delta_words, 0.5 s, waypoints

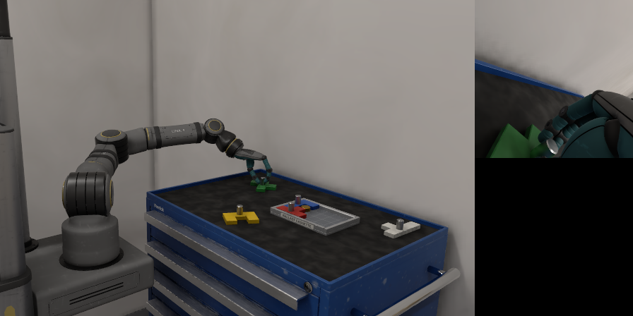R 89 409 1393, 32 94 -12, 89 -34 -32, 13, tips 12 25 104, 20 50 106, 5 51 106. Base. Camera 437, 1 24 97, 100 -3 0

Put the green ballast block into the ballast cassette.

R right 1 up 17 close 13t502519494i498491497m499490495 B500500500
